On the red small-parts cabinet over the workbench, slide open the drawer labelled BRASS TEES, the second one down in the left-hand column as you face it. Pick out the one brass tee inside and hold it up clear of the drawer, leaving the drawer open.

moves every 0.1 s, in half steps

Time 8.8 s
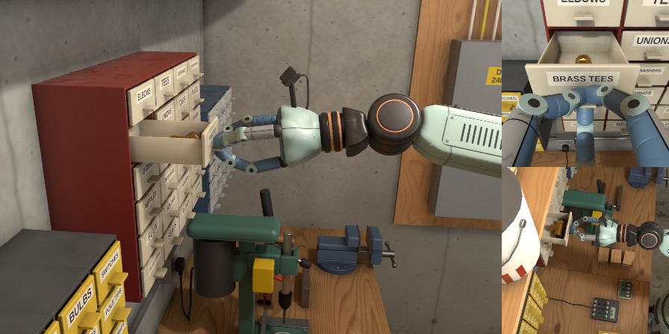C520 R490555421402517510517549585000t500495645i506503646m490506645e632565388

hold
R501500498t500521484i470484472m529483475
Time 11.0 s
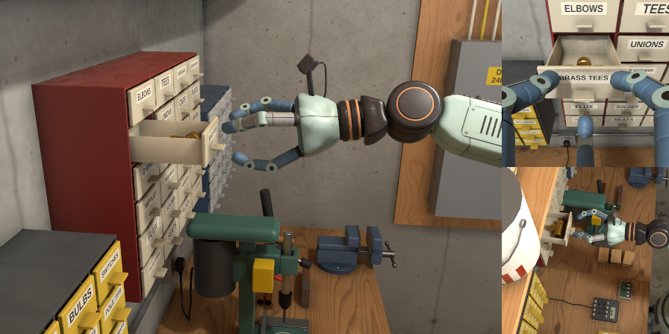C520 R496551420402517510518549585072t500455650i537522649m463522650e636565386

Rt500435484i559534485m444533487
Rt500447478i550529479m450529478
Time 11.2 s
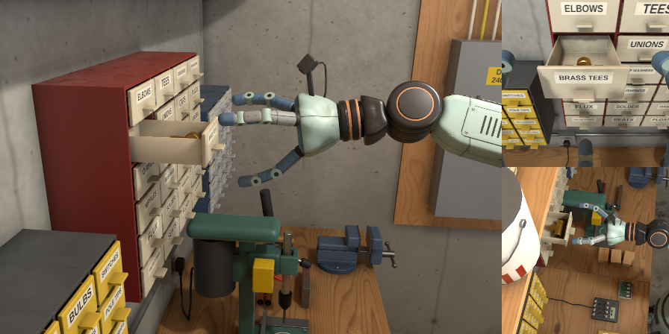C520 R496551420402517510518549585142t500411641i576544643m425543644e636565386

Rt500470482
Ri512507490
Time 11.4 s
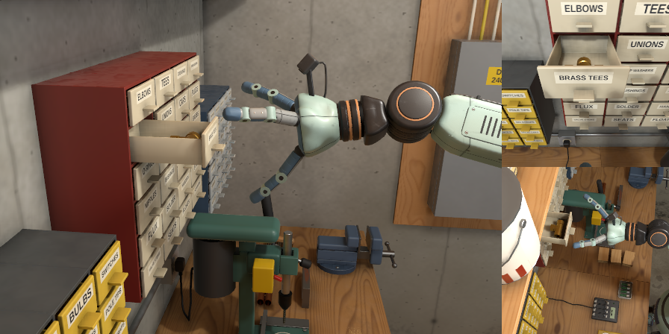C520 R496551420402517510518549585142t500399634i593554631m407554631e636565386

hold
hold
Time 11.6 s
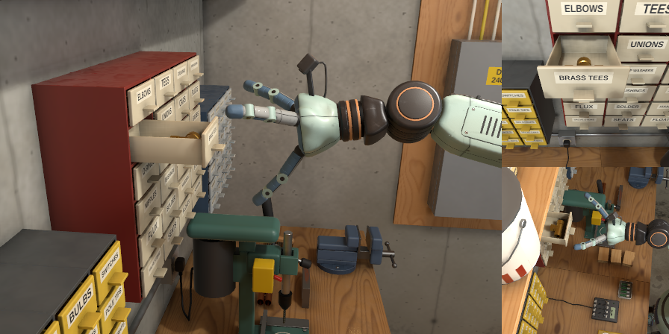C520 R496551420402517510518549585142t500391628i595555629m405555629e636565386

Rt500499498
hold
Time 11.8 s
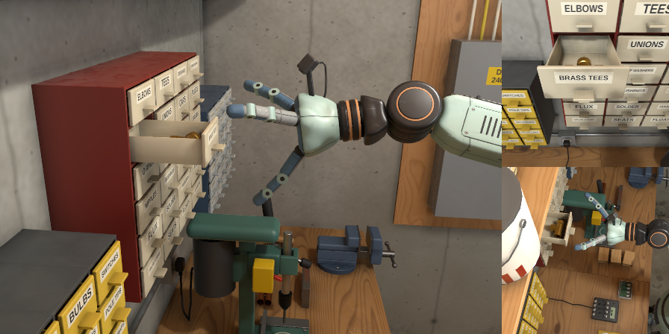C520 R496551420402517510518549585142t500391627i595555629m405555629e636565386

R500496500518496499500
R498490499548492499500
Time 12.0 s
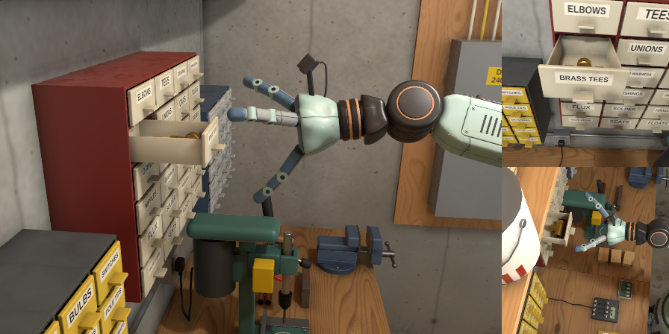C520 R496550420402517510516540590142t500391627i595555629m405555629e636565386

R497484500570490500500
R497482500578490499500
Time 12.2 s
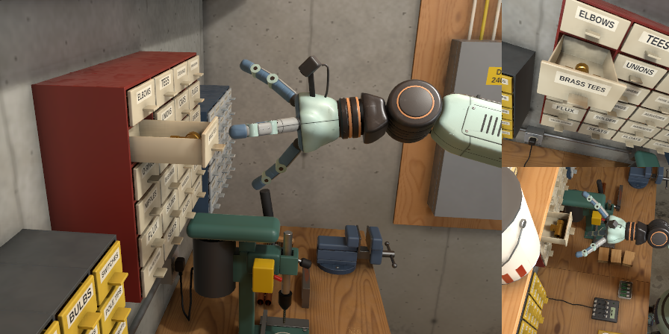C520 R496548420401514510512513598142t500391627i595555629m405555629e636565387

R496484499578492499500
R494484501580492500500
